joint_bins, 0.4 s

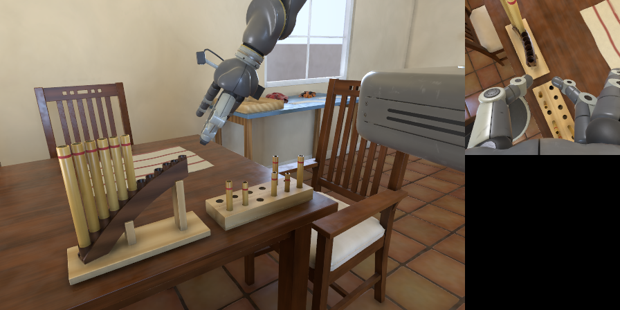R joints 24 39 52 128 -20 10 44, 485 287 246, 13 51 -85, 97 -25 0, 36, tips 0 -31 175, 30 122 159, 0 29 178, -30 122 159. Torso joints 865. Camera -145 426 402, 90 -28 -32, -31 -95 -3

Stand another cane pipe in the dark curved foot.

169 129 121 147 133 107 123 61 128 128 128 128 128 128 128 128 128 128 128 128 128
